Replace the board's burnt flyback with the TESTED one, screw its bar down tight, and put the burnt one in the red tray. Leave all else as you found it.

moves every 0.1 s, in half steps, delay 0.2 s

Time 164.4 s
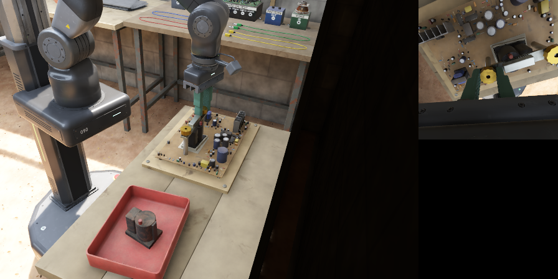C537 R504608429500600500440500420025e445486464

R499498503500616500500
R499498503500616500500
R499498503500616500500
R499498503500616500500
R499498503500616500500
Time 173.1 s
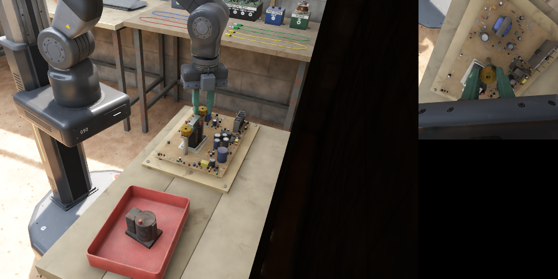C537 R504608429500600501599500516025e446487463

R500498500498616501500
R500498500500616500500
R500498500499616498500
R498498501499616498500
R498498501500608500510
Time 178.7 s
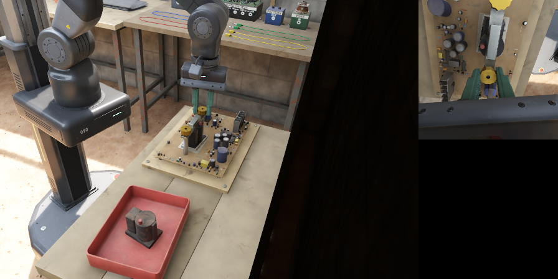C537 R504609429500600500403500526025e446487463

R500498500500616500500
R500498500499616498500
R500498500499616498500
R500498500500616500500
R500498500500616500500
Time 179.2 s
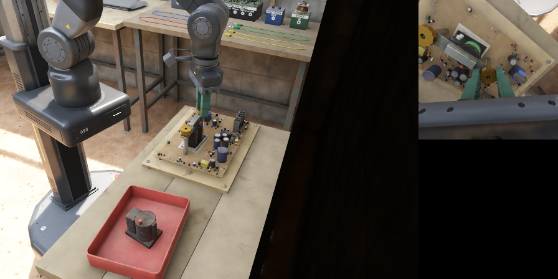C537 R504609429500600500478500598025e446487463

R500498500500616500500
R500498500498614501500
R500498500498614501500
R499498498500610500500
R499498498500584500500
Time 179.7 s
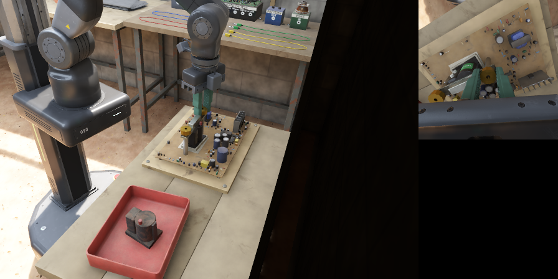C537 R504609429500600500576500565025e446487463

R499498498500554500500
R499498498500542500500
R499498498500538500500
R499498498500538500500
R499498498500538500500
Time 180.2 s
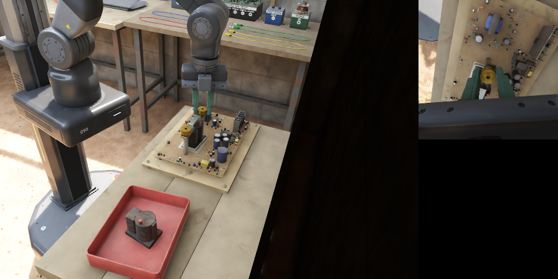C537 R504609429500600501600500501025e446487463

R499498498500538500500
R499498498500540500500
R497498499500540500500
R497498499500538500500
R497498499500530500500
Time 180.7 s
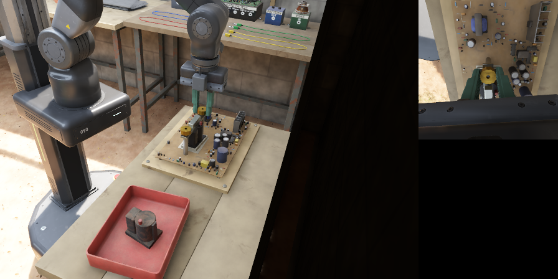C537 R504609429500600501594500466025e446487463

R497498499500522500500
R498498501500518500500
R498498501500516500500
R498498501500514500500
R498498501500514500500
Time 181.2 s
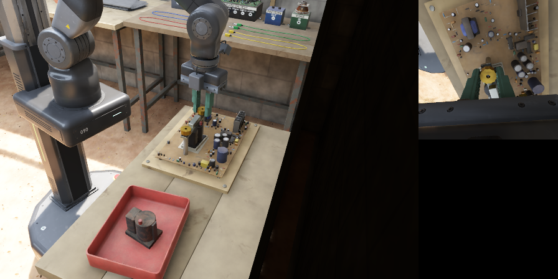C537 R504609429500600501584500446025e446487463

hold
R497498499500506500500
hold
hold
R497498499500516500500
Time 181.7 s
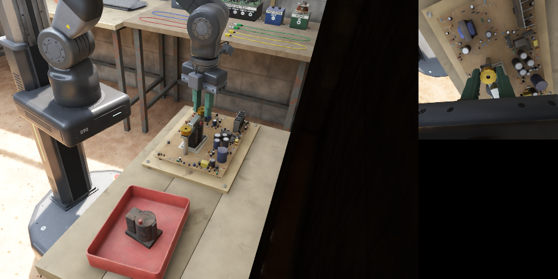C537 R504609429500600501580500439026e446487463

R497498499500532500500
R498498501500538500500
R498498501500534500500
R500498500500522500500
hold
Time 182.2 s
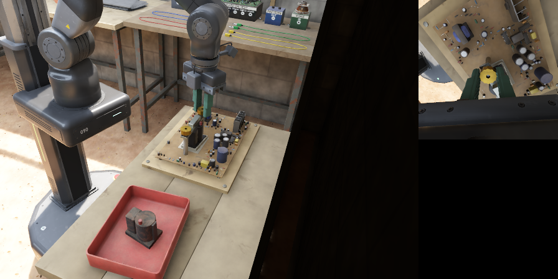C537 R504609429500600501567500426026e446487463

hold
R498498501500500500510
R498498501500500500505
hold
hold
hold
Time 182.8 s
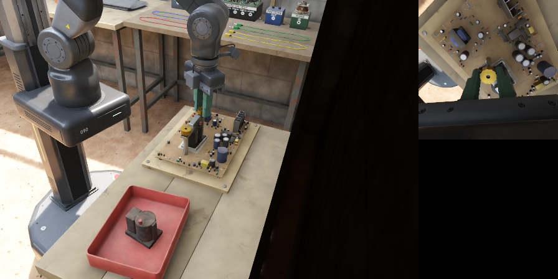C537 R504609429500600501560500420031e446487463

R497500499
hold
hold
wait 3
R498482501
R498462501500496500540
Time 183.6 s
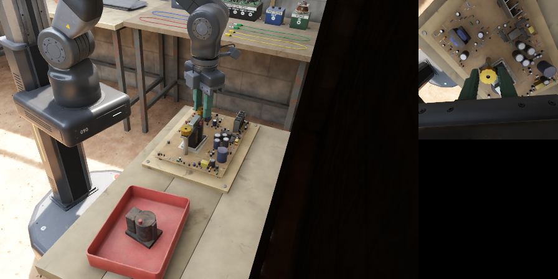C537 R504609429500600501560501420030e446487463

R492440503499470498540
R485428507500440500540
R466422517500420500540
R446426527500410500540
R427438535500406500540
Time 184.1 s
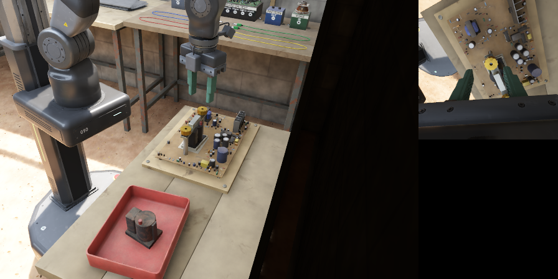C537 R500593430500600500586500449070e434481467

R422454538500410500500
R435468532500428500500
R453480523501448502500
R474490512501472502500
hold
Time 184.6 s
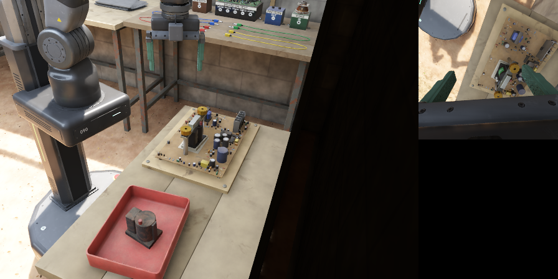C537 R484582438501600500599499515110e414477474

hold
hold
hold
hold
hold
R500502500
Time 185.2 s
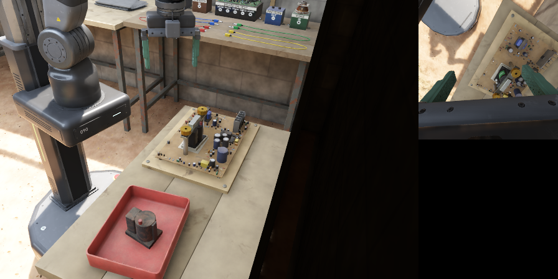C537 R482581439500600500597500522110e410476475

hold
R500500500
hold
hold
hold
hold
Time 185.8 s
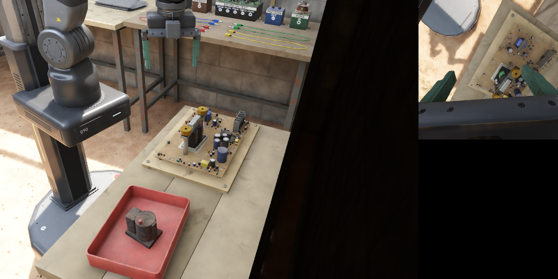C537 R482581439500600500597500522110e411477475

hold
hold
hold
hold
hold
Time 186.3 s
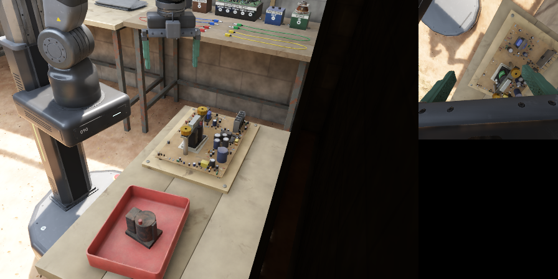C537 R482581439500600500597500522110e411477475

done
